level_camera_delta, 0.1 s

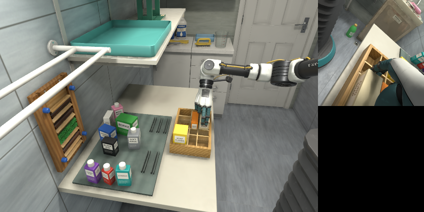R 208 602 845, -4 100 1, -22 0 -98, 87, tips 15 -3 124, 24 99 126, 6 99 125, -10 43 56, -22 42 50. Base. Camera 696, -1 54 84, 100 2 0

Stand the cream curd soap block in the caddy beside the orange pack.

R500514500500499499486t500518501i500491501m500492500r500500500l500500500 B500500500
